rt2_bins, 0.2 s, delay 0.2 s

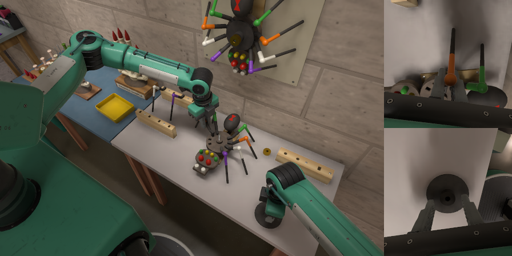R 441 -319 43, 0 0 -100, -97 -25 0, 48. L 605 25 97, 0 -3 -100, 96 -28 1, 11. Base. Camera 103 -323 801, 50 41 -76, 56 -82 -8

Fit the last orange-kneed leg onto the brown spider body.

0 128 128 128 128 128 128 144 128 128 124 128 128 128 255 128 128 128
